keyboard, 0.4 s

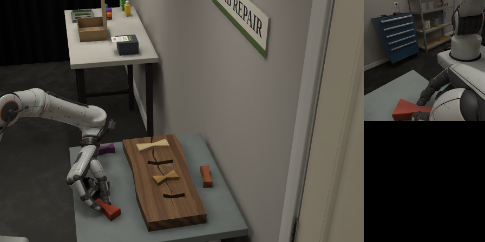R -242 1068 1308, 50 75 -43, -67 1 -75, 0, tips 29 57 177, 32 89 177, 8 57 91, -14 54 83, -30 53 77. Base. Camera 1090, 1 50 86, 100 -1 0

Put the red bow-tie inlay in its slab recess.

> d8 r23 w10 q2
